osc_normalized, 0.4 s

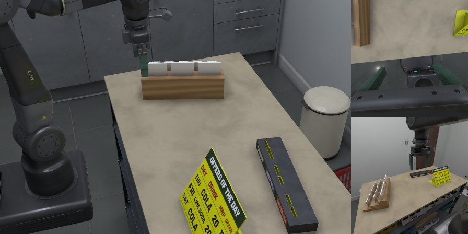R 393 87 320, 0 0 -100, 0 -100 0, 110. Base. Camera 220 -1110 1047, 17 77 -62, 97 -25 -4

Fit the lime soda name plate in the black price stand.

[-0.016, -0.001, 0.005, 0.000, -0.004, 0.000, -1.00, 0.068, 0.006, 0.020]
